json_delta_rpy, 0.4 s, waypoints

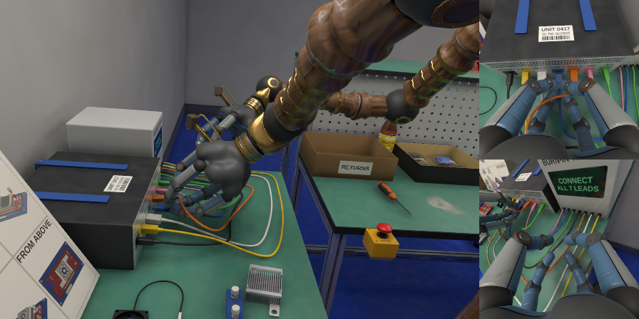R 672 -433 60, 63 54 -56, -18 -59 -78, 36, tips 0 -28 179, 28 0 179, 0 27 179, -27 0 179. L 759 -185 59, 72 -10 -69, 38 -77 51, 6, tips 0 13 178, 12 0 178, 1 -13 178, -13 1 178. Camera 745 492 454, -15 -91 -39, -99 13 8

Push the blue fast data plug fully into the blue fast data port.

{"right": {"thumb": {"thumb_x": 0.0, "thumb_y": 0.1, "thumb_z": 0.0}, "index": {"index_x": 0.4, "index_y": 0.0, "index_z": 0.2}, "middle": {"middle_x": 0.0, "middle_y": 0.4, "middle_z": 0.2}, "ring": {"ring_x": -0.4, "ring_y": 0.0, "ring_z": 0.2}}, "left": {"position": {"x": 1.0, "y": -0.3, "z": -2.6}, "rotation": {"roll": -0.6, "pitch": -4.8, "yaw": 2.2}, "grip": 0.00, "thumb": {"thumb_x": 0.0, "thumb_y": -1.4, "thumb_z": -0.5}, "index": {"index_x": -3.3, "index_y": -0.2, "index_z": -1.7}, "middle": {"middle_x": -0.9, "middle_y": 3.8, "middle_z": -1.9}, "ring": {"ring_x": 4.2, "ring_y": -1.1, "ring_z": -2.1}}}
